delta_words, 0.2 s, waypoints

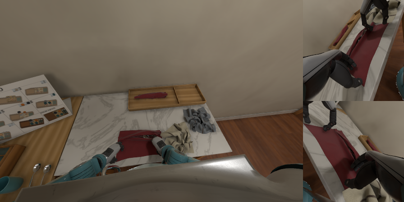R 32 626 140, -1 100 2, -45 -2 89, 40, tips 15 19 124, 21 74 125, 4 74 125. L -184 628 107, 0 100 2, -37 2 -93, 40, tips 15 -19 124, 21 -74 125, 4 -74 125. Base. Camera 1493, 0 79 61, 100 0 0

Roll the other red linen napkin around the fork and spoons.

R down 7 tipaway 0 open 1t500500500i500500500m500500500 L down 5 tipaway 0 open 1t500500500i500500500m500500500 B500500500
